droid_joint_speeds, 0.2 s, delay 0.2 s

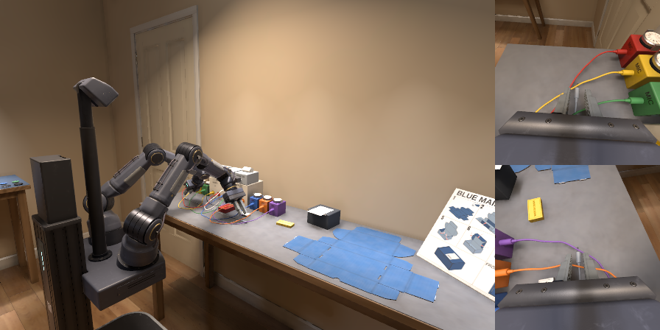R joints -21 47 -16 75 -48 79 121, 554 -271 53, -3 -64 -77, -100 5 0, 21. L joints -39 61 -41 67 -30 76 111, 580 207 54, 3 72 -69, 100 -4 0, 27. Torso joints 371. Base. Camera -435 -1155 560, 74 64 -20, 65 -76 1

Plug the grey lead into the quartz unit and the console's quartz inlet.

[0.04, 0.07, -0.02, 0.08, -0.02, -0.14, 0.09, 0.81, 0.06, 0.06, 0.02, 0.09, 0.00, -0.18, 0.04, 0.79, 0.000, 0.000, 0.000, 0.00]
